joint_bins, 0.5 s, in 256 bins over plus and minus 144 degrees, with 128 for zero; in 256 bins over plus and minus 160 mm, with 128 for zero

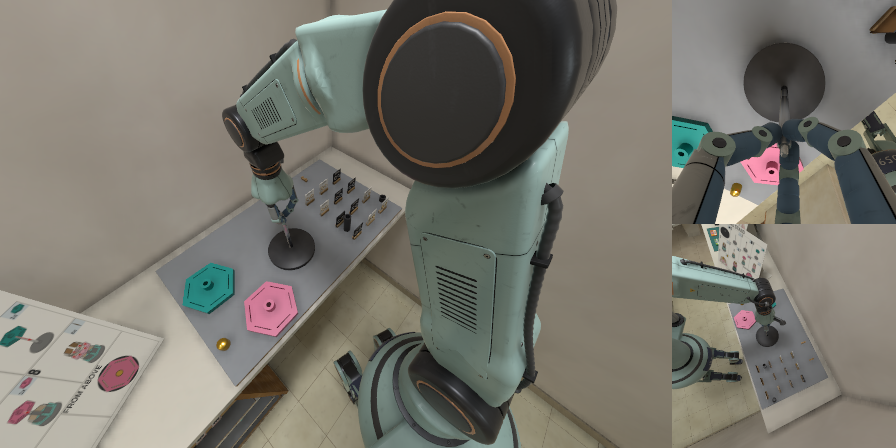R joints -17 12 102 -3 58 168, 429 133 1037, 0 0 -100, -86 -51 0, 6, tips 0 -10 146, 11 1 146, -7 10 147. Torso joints 259. Base. Camera 39 176 1498, 52 -27 -81, -46 -89 0

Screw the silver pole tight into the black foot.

128 128 128 128 128 126 23 127 115 133 146 126 135 118 146 135 128 128 128 128
